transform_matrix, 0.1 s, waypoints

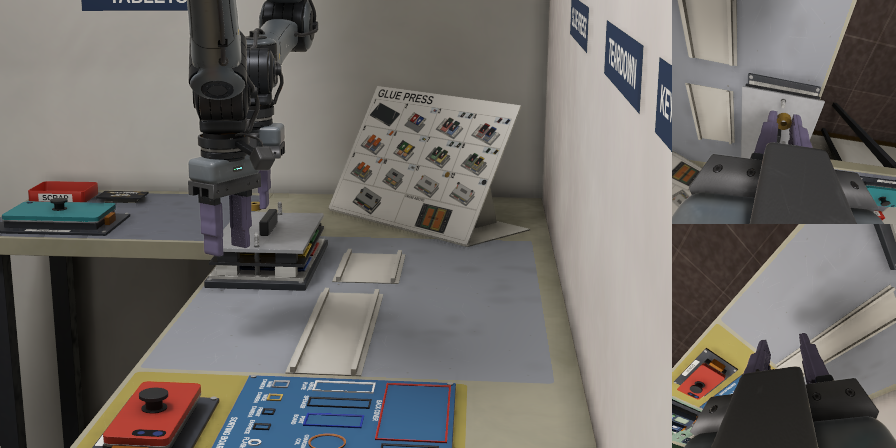R 48 -302 142, 0 0 -100, 52 85 0, 43. L 39 -49 143, 0 0 -100, -100 1 0, 20. Base. Camera 380 -1779 556, -12 96 -25, 99 12 -1
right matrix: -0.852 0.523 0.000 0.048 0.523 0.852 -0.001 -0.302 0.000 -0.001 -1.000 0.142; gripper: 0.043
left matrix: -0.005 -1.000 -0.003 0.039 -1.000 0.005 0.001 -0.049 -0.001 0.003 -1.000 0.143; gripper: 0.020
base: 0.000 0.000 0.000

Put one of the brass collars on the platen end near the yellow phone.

right matrix: -0.847 0.531 0.000 0.048 0.531 0.847 0.000 -0.301 0.000 0.000 -1.000 0.143
left matrix: -0.008 -1.000 0.000 0.040 -1.000 0.008 -0.001 -0.050 0.001 0.000 -1.000 0.137; gripper: 0.000
